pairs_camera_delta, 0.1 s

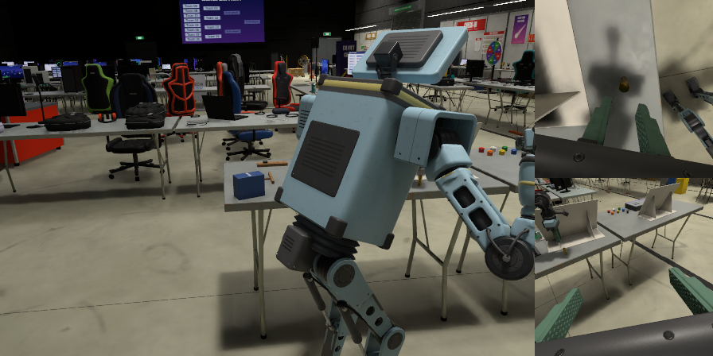R 747 -91 1071, 47 9 88, 88 -6 -46, 110. L 697 -78 1810, 2 95 30, -31 29 -91, 31. Base. Camera 611, -2 -95 -30

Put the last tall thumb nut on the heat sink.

R: position x=+0 y=+0 z=+0 | L: position x=+6 y=+23 z=+5 rotation rx=+0.1 ry=-5.4 rz=-2.2 | base forward=+0 left=+0 turn_left=+0.0
